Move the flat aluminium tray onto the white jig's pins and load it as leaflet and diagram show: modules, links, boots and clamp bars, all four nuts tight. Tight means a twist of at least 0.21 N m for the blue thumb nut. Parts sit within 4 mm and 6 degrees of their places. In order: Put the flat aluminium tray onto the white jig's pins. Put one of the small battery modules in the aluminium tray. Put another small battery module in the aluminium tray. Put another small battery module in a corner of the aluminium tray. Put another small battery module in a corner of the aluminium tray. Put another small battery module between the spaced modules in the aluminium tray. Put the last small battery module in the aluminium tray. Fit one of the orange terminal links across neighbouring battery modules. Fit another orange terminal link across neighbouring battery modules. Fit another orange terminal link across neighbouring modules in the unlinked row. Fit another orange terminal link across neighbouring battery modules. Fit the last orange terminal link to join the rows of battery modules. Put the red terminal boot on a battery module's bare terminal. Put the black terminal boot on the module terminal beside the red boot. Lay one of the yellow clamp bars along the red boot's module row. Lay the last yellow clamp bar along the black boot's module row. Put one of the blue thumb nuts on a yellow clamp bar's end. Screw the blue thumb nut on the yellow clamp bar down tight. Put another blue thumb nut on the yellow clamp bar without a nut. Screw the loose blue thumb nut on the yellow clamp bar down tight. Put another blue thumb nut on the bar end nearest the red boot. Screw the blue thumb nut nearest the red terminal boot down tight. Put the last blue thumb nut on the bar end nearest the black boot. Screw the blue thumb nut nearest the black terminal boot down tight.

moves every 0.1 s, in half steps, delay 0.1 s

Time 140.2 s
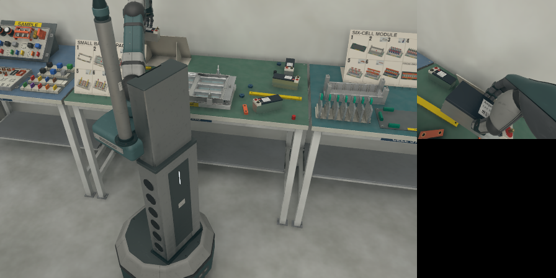C539 R409707762479598505523500597049t515515625i521578626m504580626e420642643

B433501494
B437501494
B441500497
B446500498
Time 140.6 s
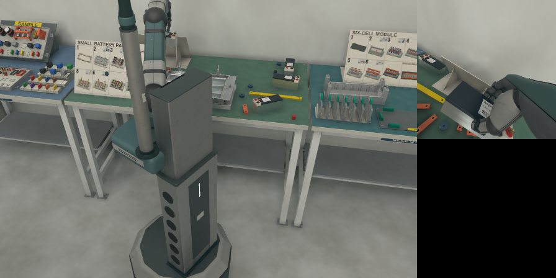C539 R435707744479598505525500597049t515515625i521578626m504580626e444642625

B452500497
B459500496
B466500497
B474500498
